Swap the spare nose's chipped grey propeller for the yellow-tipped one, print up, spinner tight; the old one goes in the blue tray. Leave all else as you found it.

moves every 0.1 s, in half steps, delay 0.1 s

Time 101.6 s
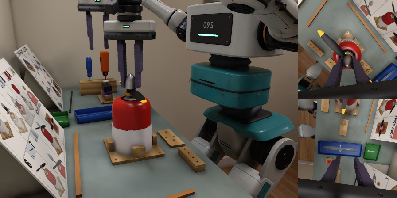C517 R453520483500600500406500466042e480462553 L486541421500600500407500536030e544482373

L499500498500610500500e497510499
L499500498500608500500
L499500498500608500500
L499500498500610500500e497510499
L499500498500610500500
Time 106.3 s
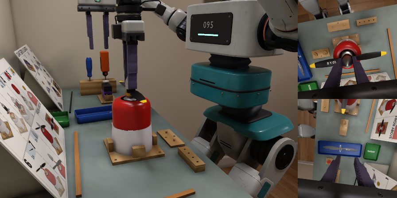C517 R453520483500600500406500466042e480461553 L486541421500600500530500405030e547471376

L500500500500562500500
L500500500500576500500e498510496
L502500499500578500500
L502500499500578500500
L502500499500578500500
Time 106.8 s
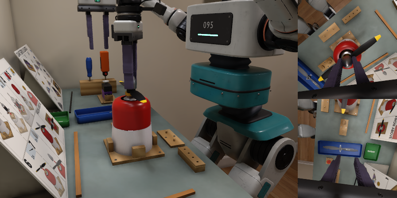C517 R453520483500600500406500466042e480462553 L486541421500600500477500403030e546474375

L499500498500578500500e498510496
L499500498500578500500
L499500498500578500500
L499500498500578500500
L499498498500578500500e499508498
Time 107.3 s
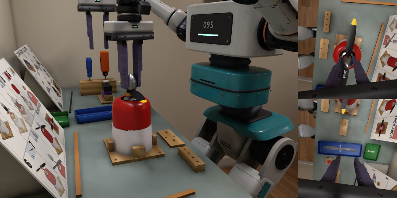C517 R453520483500600500406500466042e480461553 L486541421500600500417500444030e545478374

L499498498500578500500
L499500498500578500500
L499500498500578500500
L499500498500580500500e499506498
L498500501500582500500
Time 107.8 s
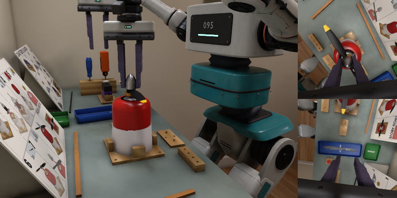C517 R453520483500600500406500466042e480462553 L486541421500600500401500513031e544482373

L501500502500582500500
L501500502500582500500
L500500500500580500500e499506498
L500500500500576500500
L500500500500548500500
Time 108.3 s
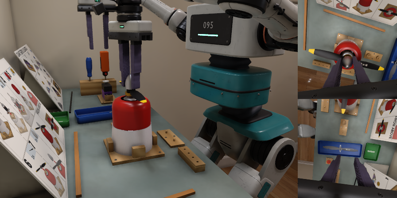C517 R453520483500600500406500465042e479461553 L486541421500600500442500582032e543484373

L500500500500518500500
hold
hold
L502500499500502500522
hold
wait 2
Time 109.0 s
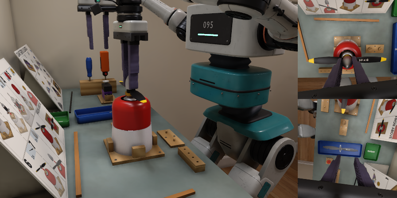C517 R453520483500600500406500466042e479461553 L486541421500600500454500589030e543485373

hold
L500500500
L498484501
L498458501
L503434496
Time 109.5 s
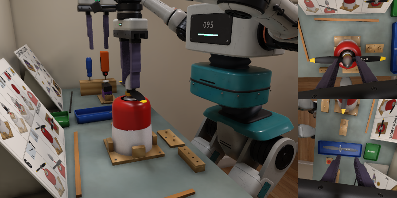C517 R453520483500600500406500466042e479461553 L486537421500600500455500589052e543483374

L505418493e510454510
L514422476500500500509e525450500
L531442452e546456480
L543462432500498500518e561468462
L548472424e563482457
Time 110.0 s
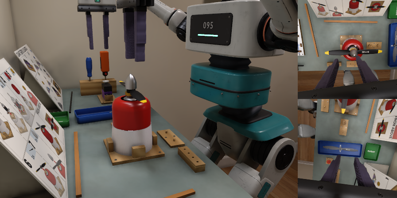C517 R453520483500600500406500466042e480462553 L491520413499600500455500589065e549473373

L549478426499500498507e563488461
L544480431e564482470
L536482444499500498503e553482480
L525488462e534492486
L512494480
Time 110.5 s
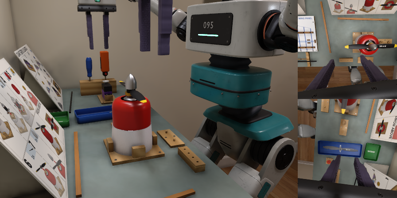C517 R453520483500600500406500466042e480462553 L503514395500600500455500589080e566468363

L503498494
L502500499500500500500
hold
L500500500
hold
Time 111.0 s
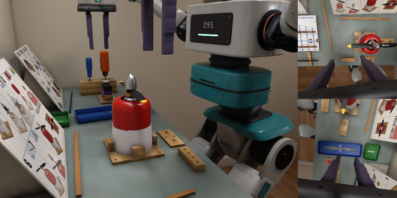C517 R453520483500600500406500466042e480461553 L504514394500600500455500589080e569468362

hold
hold
hold
hold
hold
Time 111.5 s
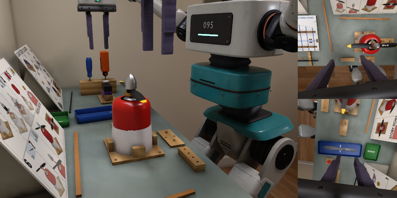C517 R453520483500600500406500466042e480461553 L504514394500600500455500589080e568468362

hold
hold
hold
hold
hold
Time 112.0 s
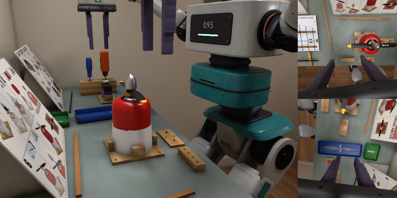C517 R453520483500600500406500466042e480461553 L504514394500600500455500589080e568468362

done
